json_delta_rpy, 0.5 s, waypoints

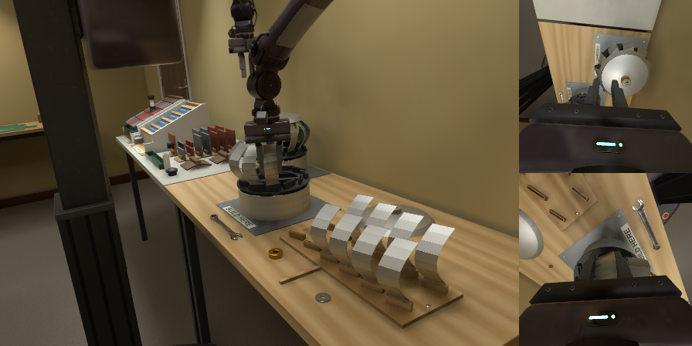R 328 -71 912, 1 1 -100, -87 50 -1, 34. L 496 358 1132, 0 0 -100, 100 0 0, 22. Base. Camera -114 -897 1183, 42 86 -29, 88 -46 -8

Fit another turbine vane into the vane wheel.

{"right": {"position": {"x": -7.8, "y": 5.2, "z": 0.0}, "rotation": {"roll": 0.0, "pitch": -0.4, "yaw": -4.0}, "grip": 0.20}, "left": {"rotation": {"roll": 0.1, "pitch": 0.0, "yaw": 0.0}}, "base": {"forward": 0.1, "left": 0.0, "turn_left": 0.0}}
